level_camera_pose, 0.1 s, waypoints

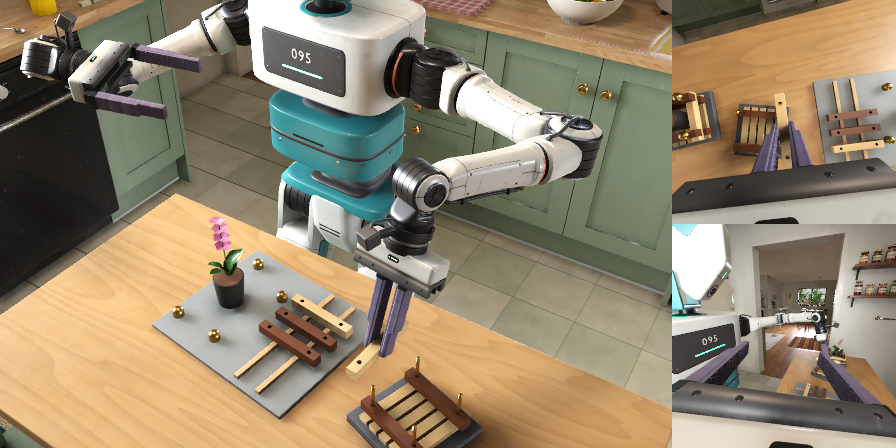R -274 570 1111, 96 7 -27, -28 13 -95, 128. L 58 808 746, -20 95 -23, -77 -1 64, 17. Base. Camera 952, 0 61 79, 100 1 0
R432642528596507473472513405128 L515702436480595477423499564017 B500500500

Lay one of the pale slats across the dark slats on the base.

L522707435473594479438500578000
